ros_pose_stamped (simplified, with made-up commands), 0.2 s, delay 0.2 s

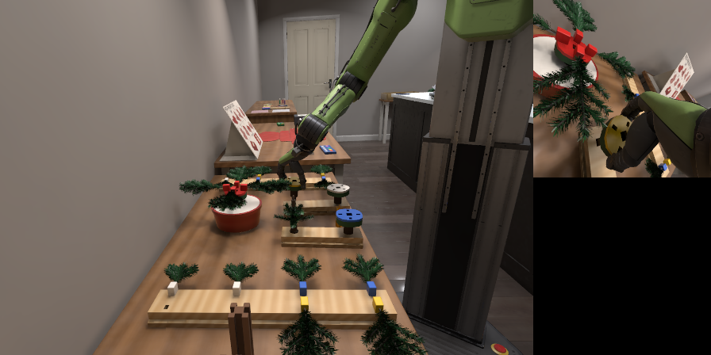R 211 -455 829, -21 4 -98, -16 -99 0, 63, tips 15 5 125, 23 83 125, 7 83 125, -10 41 59. Base. Camera 985 59 1170, -73 -60 -32, -62 79 -5
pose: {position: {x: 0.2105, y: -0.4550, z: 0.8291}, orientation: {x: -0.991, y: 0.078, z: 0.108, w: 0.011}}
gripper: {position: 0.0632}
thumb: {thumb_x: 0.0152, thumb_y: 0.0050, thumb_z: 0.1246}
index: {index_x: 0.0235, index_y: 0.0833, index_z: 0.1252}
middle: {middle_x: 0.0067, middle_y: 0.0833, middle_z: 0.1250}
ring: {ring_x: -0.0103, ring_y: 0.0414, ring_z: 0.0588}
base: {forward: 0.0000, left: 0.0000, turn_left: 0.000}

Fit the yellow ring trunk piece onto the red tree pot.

pose: {position: {x: 0.2088, y: -0.4933, z: 0.8686}, orientation: {x: -0.978, y: 0.090, z: 0.183, w: -0.032}}
gripper: {position: 0.0483}
thumb: {thumb_x: 0.0160, thumb_y: 0.0229, thumb_z: 0.1237}
index: {index_x: 0.0228, index_y: 0.0750, index_z: 0.1249}
middle: {middle_x: 0.0066, middle_y: 0.0742, middle_z: 0.1233}
ring: {ring_x: -0.0103, ring_y: 0.0423, ring_z: 0.0561}
